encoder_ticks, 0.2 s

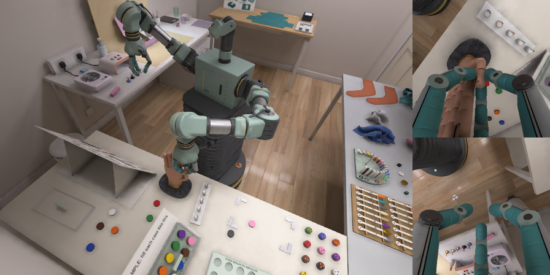R joints 149 45 -114 104 -91 125 -128, 375 -251 322, 0 1 -100, 74 -67 -1, 28, tips 0 -22 147, 19 11 147, -19 11 146. L joints 110 34 -97 76 -117 122 90, 569 235 174, 0 0 -100, 1 100 0, 15, tips 0 14 147, 15 -9 147, -14 -8 147. Torso joints 214. Base. Camera 891 552 844, -55 -40 -73, -63 77 6
3739,2565,751,3233,1010,3472,595,28,0,-22,147,19,11,147,-19,11,146,3299,2437,948,2914,715,3432,3069,15,0,14,147,15,-9,147,-14,-8,147,214,0,0,2048

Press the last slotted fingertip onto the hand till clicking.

3739,2564,751,3233,1010,3472,595,28,0,-22,147,19,11,147,-19,11,146,3299,2437,948,2914,715,3432,3069,0,0,3,141,2,-1,140,-2,-1,139,214,0,0,2048
